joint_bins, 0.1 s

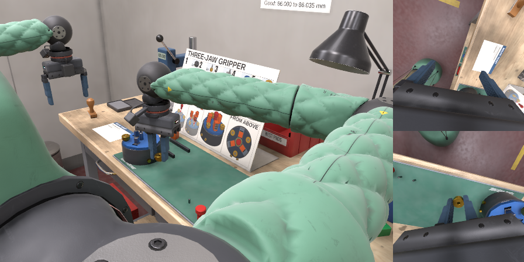R joints 86 7 -88 108 -94 93 -92, 564 229 85, 0 -1 -100, -22 98 -1, 24. L joints 76 92 -68 116 93 -96 -77, 564 628 168, 1 0 -100, 98 -19 1, 105. Torso joints 664. Camera 11 -320 508, 72 55 -41, 61 -80 0

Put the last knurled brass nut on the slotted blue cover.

130 124 129 122 129 128 98 1 128 128 128 128 128 128 128 243 128
